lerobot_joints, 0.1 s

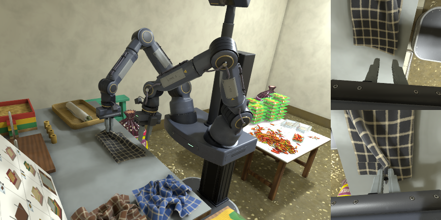R joints 0 35 -1 99 -26 49 -73, 482 -225 824, 0 0 -100, 100 1 0, 10. L joints -19 37 19 107 -46 51 -23, 422 9 873, 17 0 -99, -99 0 -17, 26. Torso joints 445. Base. Camera 904 759 1390, -57 -72 -39, -80 59 7
{"right_j1.pos": -0.1, "right_j2.pos": 35.5, "right_j3.pos": -1.1, "right_j4.pos": 98.7, "right_j5.pos": -26.0, "right_j6.pos": 48.7, "right_j7.pos": -73.4, "right_grip.pos": 9, "left_j1.pos": -18.9, "left_j2.pos": 37.4, "left_j3.pos": 19.4, "left_j4.pos": 106.8, "left_j5.pos": -45.7, "left_j6.pos": 51.1, "left_j7.pos": -22.9, "left_grip.pos": 24, "t1.pos": 445.1, "forward.pos": 0.0, "left.pos": 0.0, "turn_left.pos": 0.0}

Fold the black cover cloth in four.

{"right_j1.pos": 0.3, "right_j2.pos": 37.4, "right_j3.pos": -1.0, "right_j4.pos": 96.4, "right_j5.pos": -25.9, "right_j6.pos": 48.9, "right_j7.pos": -73.9, "right_grip.pos": 7, "left_j1.pos": -18.9, "left_j2.pos": 37.4, "left_j3.pos": 19.4, "left_j4.pos": 106.8, "left_j5.pos": -45.7, "left_j6.pos": 51.1, "left_j7.pos": -22.9, "left_grip.pos": 24, "t1.pos": 445.1, "forward.pos": 0.1, "left.pos": -0.1, "turn_left.pos": 0.0}
